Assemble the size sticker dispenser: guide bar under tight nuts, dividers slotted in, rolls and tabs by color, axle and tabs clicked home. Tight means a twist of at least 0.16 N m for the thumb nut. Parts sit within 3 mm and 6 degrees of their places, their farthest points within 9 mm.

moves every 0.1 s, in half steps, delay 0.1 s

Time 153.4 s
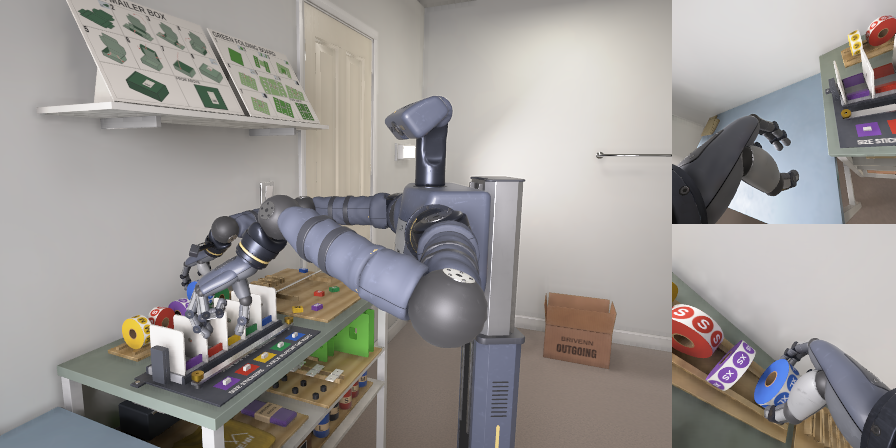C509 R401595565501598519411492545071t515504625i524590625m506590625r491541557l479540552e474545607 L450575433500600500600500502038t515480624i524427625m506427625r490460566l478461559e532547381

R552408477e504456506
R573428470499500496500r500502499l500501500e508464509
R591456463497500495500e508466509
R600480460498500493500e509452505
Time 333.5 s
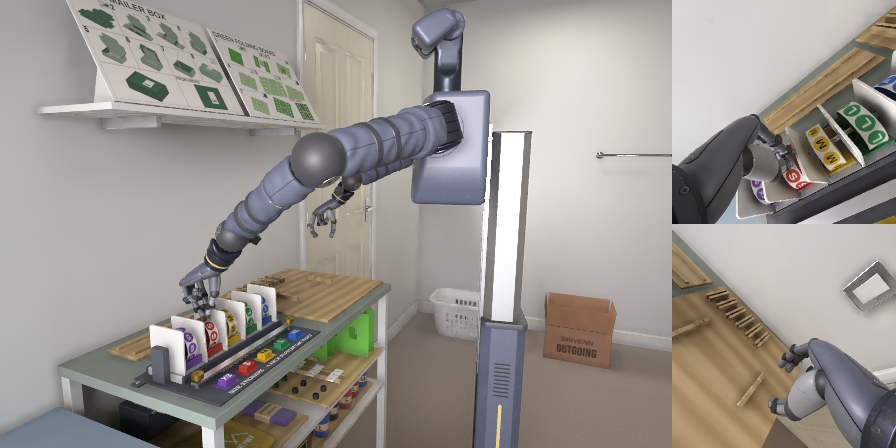C509 R488575658501600500404501526045t515516624i524577625m507577626r490540566l479539560e579500688 L421593505501600500589500455000t514459624i524452625m506450625r490459561l478460555e491504444

L503500505
hold
L501500503t500497499
L500498500i501498500
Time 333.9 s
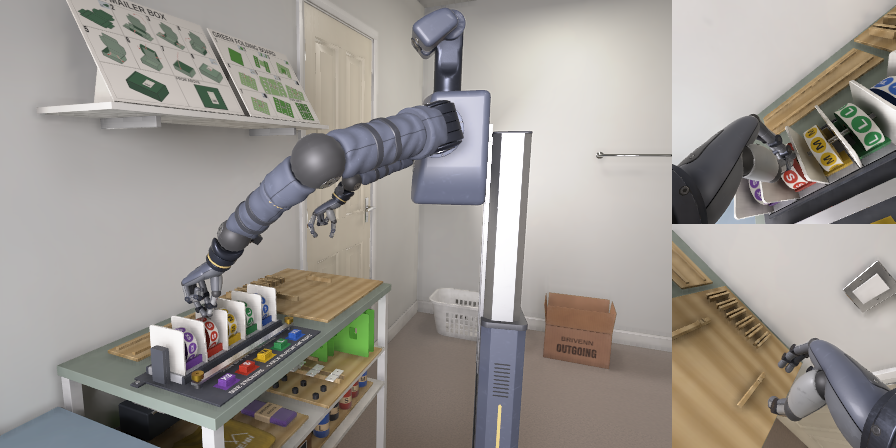C509 R488575658500600500404501526045t515516624i524577625m507577626r490540566l479539560e579500688 L422593506501600500589500455000t514459624i524452625m506450625r490459561l478460555e491504445

hold
L499492496
L498486493
L496478492e497480497
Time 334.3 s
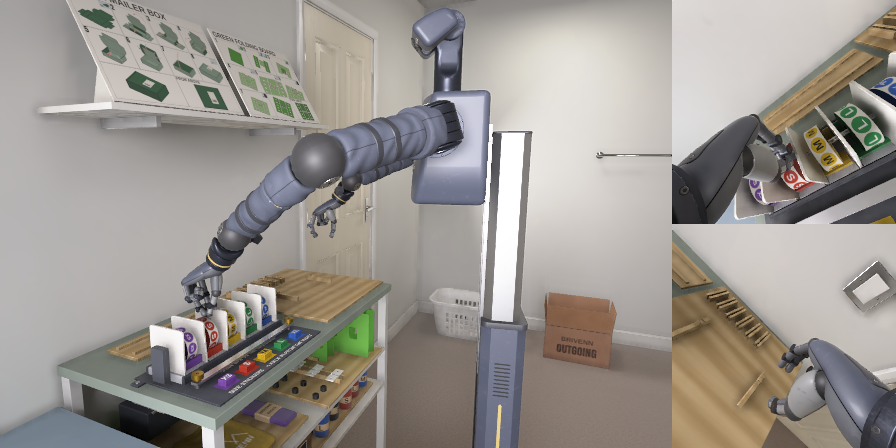C509 R488575658501600500404501526045t515516624i524577625m507577626r490540566l479539560e579500688 L422593506501600500589500455000t514459624i524452625m506450625r490459561l478460555e491504444

L496474492e500478494
L496480494
hold
hold
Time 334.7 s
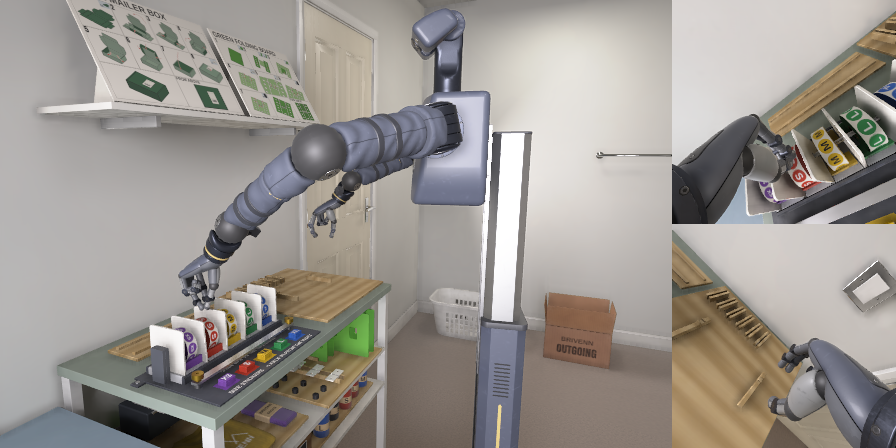C509 R488575658501600500404501526045t515516624i524577625m507577626r490540566l479539560e579500688 L421588504500600500589500455000t514459624i524452625m506450625r490459561l478460555e491500443

L500500500
L497498495
L485494470
L470490439
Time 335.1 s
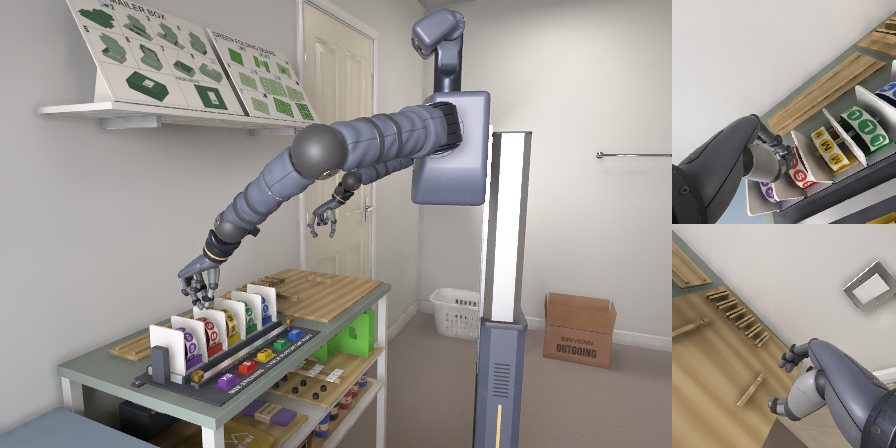C509 R488575658501600500404501526045t515516624i524577625m507577626r490540566l479539560e579500688 L421588504501600500589500455000t514459624i524452625m506450625r490459561l478460555e492500443

L460492423
L463500427
L477510454
L493520483
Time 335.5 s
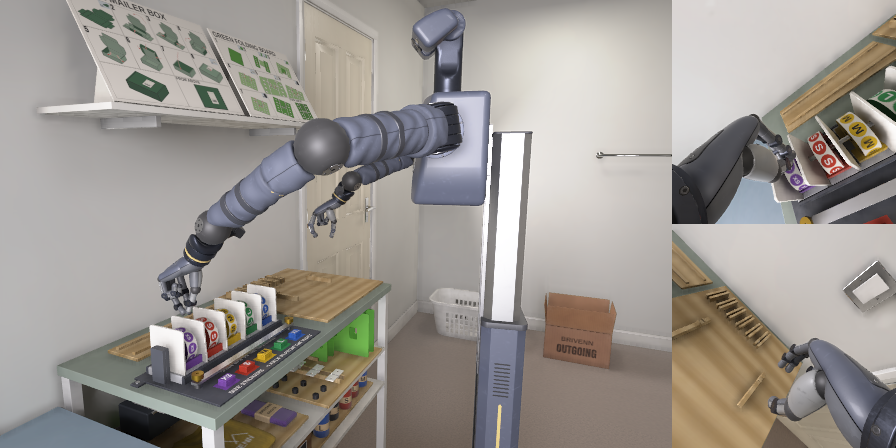C509 R488575658500600500404501526045t515516624i524577625m507577626r490540566l479539560e579500688 L415587492501600500589500455000t514459624i524452625m506450625r490459561l478460555e493498441

L499528502
L502530507
L505520510
L507510511
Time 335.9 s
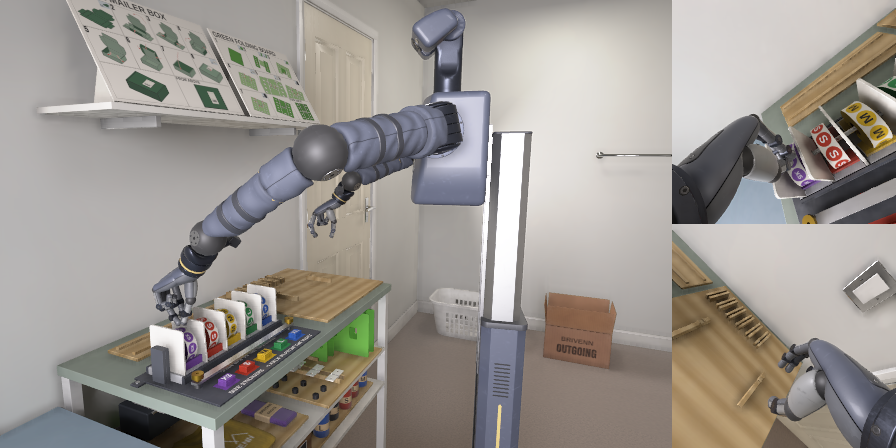C509 R488575658500600500404501526045t515516624i524577625m507577626r490540566l479539560e579500688 L413592488501600500589500455000t514459624i524452625m506450625r490459561l478460555e492501443

L506502508
L504500506
L503498505
L503500505
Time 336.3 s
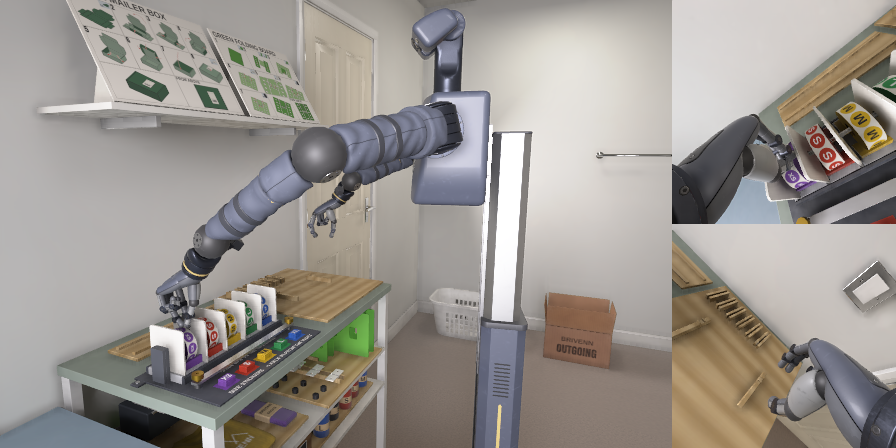C509 R488575657501600500404501526045t515516624i524577625m507577626r490540566l479539560e579500688 L414593490501600500589500455000t514459624i524452625m506450625r490459561l478460555e492501443

Le494494504
hold
L500498500
L501496498
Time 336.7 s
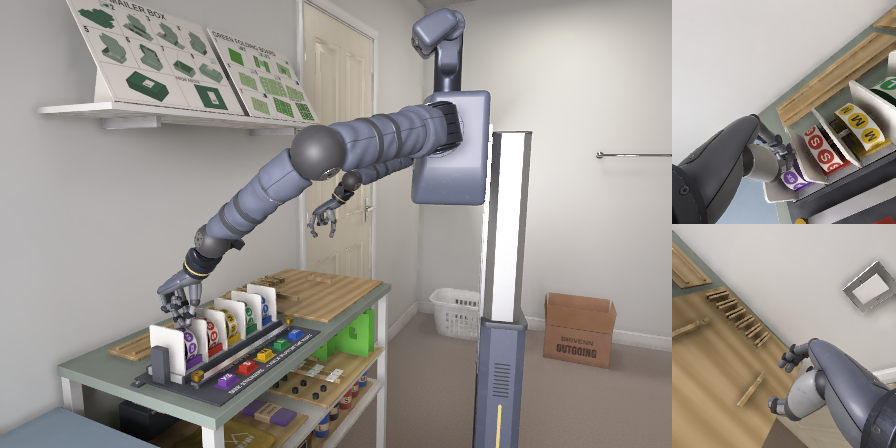C509 R488575658500600500404501526045t515516624i524577625m507577626r490540566l479539560e579500688 L414593491500600500589500455000t514459624i524452625m506450625r490459561l478460555e491500444

L499492496
L497486495
L496480492
L496476492
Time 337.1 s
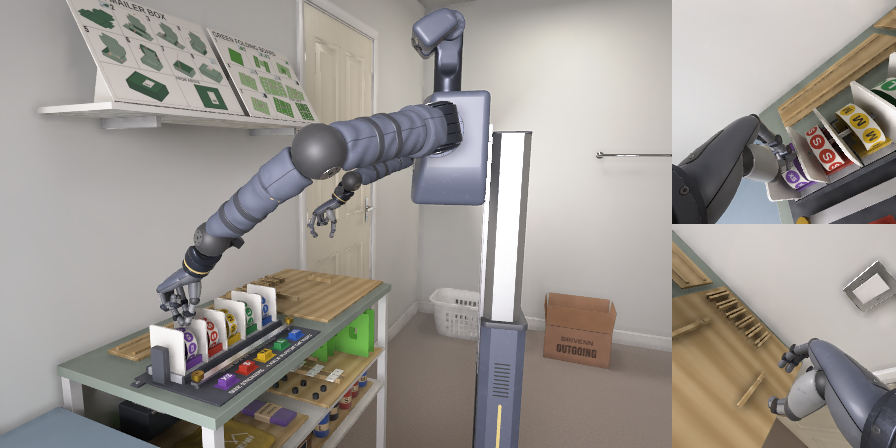C509 R488575658501600500404501526045t515516624i524577625m507577626r490540566l479539560e579500688 L414592490501600500589500455000t514459624i524452625m506450625r490459561l478460555e491500443

L497482495
hold
L500498500
L500498500
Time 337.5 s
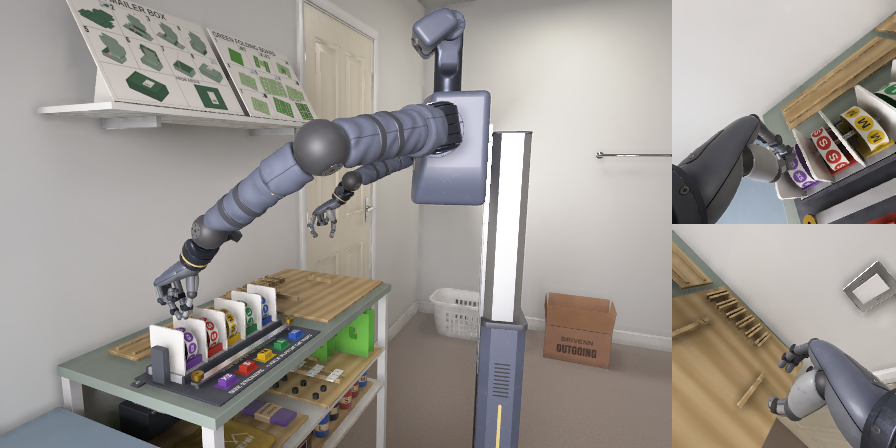C509 R488575658500600500404501526045t515516624i524577625m507577626r490540566l479539560e579500688 L413588489501600500589500455000t514459624i524452625m506450625r490459561l478460555e492498442

hold
hold
hold
hold
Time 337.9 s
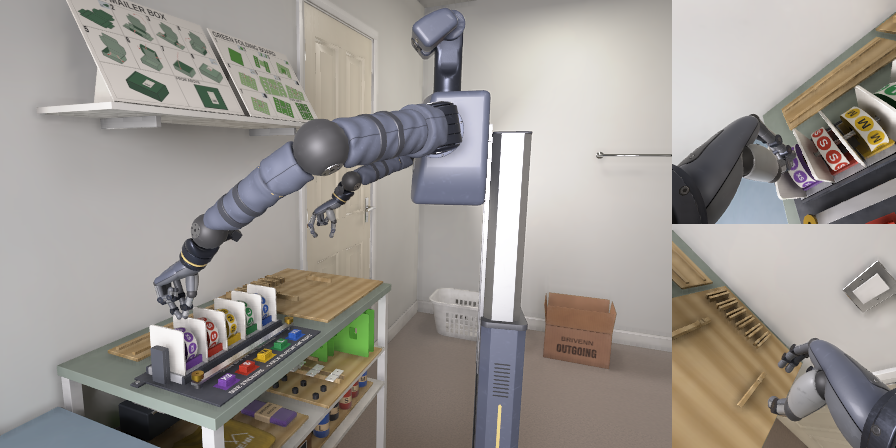C509 R488575658501600500404501526045t515516624i524577625m507577626r490540566l479539560e579500688 L413588489501600500589500455000t514459624i524452625m506450625r490459561l478460555e492498442

hold
hold
hold
Lt500498499
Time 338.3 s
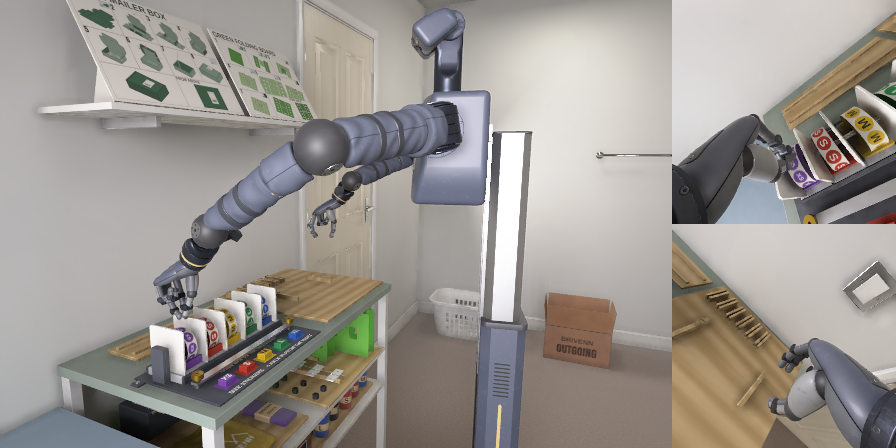C509 R488575658501600500404501526045t515516624i524577625m507577626r490540566l479539560e579500688 L413588489501600500589500455000t514459624i524452625m506450625r490459561l478460555e492498442

Li501497501
L501500503
L506496513
L514490528i500498500
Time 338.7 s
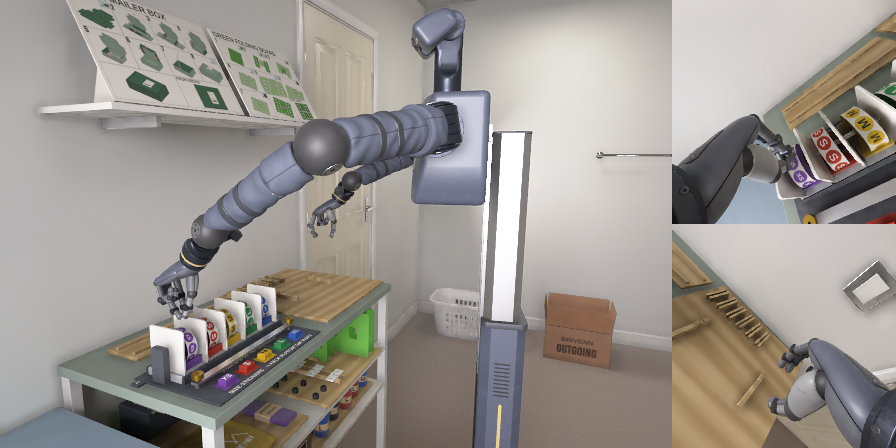C509 R488575658500600500404501526045t515516624i524577625m507577626r490540566l479539560e579500688 L413588489501600500589500455000t514459623i524451625m506450625r490459561l478460555e492498442

L524486548499502502500i500499500
L532488561
L528500554t500497499
L518512535
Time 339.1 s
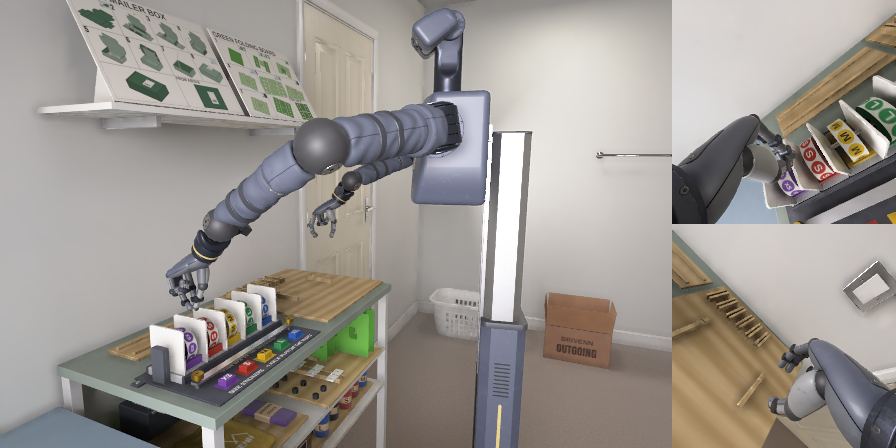C509 R488575658501600500404501526045t515516624i524577625m507577626r490540566l479539560e579500688 L418586498500600500589500454000t514460623i524452625m506450625r490459561l478460555e492498441

L508516515
L503512505
L501520503500500500500
L503532505
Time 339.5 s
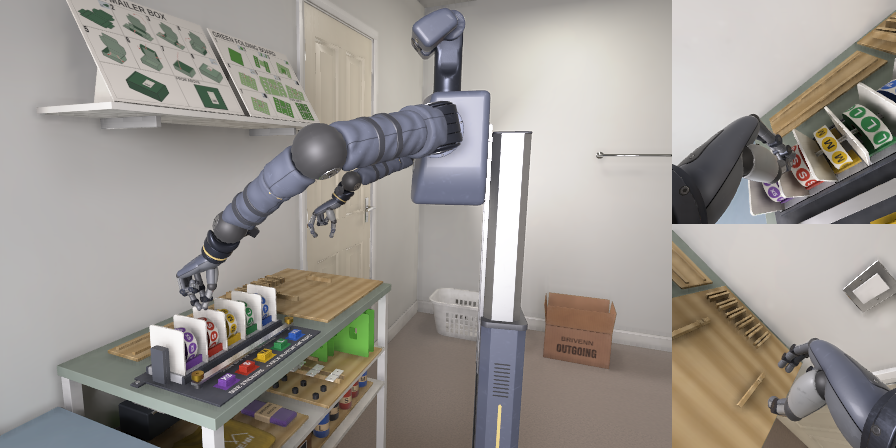C509 R488575658501600500404501526045t515516624i524577625m507577626r490540566l479539560e579500688 L420588503500600500589500454000t514459623i524452625m506450625r490459561l478460555e492500443

L506528508
L505512510
L506502508
L504500506
